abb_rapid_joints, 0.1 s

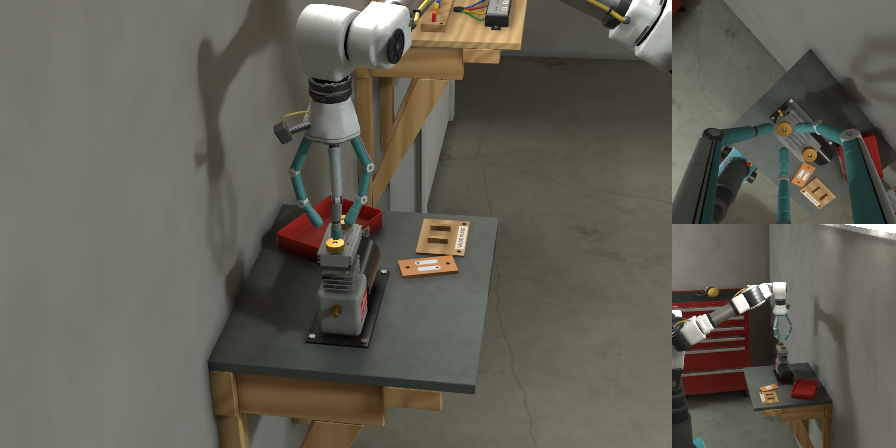R joints 124 11 -110 83 119 -80 147, 639 29 1010, 1 1 -100, 12 -99 -1, 38, tips 0 -25 200, 22 12 199, -22 12 199. Torso joints 279. Base. Camera 567 1456 1832, 4 -87 -50, -100 -3 -4
MoveAbsJ [124.2,11.2,-110.2,82.7,119.3,-80.5,146.9], vmax, fine, tool0;
g_MoveTo 37.6;
Set_thumb [0.0,-25.3,199.6];
Set_index [21.9,12.4,199.4];
Set_middle [-21.9,12.4,199.4];
Set_torso [279.1];
Set_base [0.0,0.0,0.0];

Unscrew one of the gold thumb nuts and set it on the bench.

MoveAbsJ [123.7,10.7,-112.3,83.0,119.6,-78.5,154.5], vmax, fine, tool0;
g_MoveTo 38.2;
Set_thumb [0.0,-25.4,199.8];
Set_index [22.6,13.3,199.8];
Set_middle [-22.6,13.2,199.8];
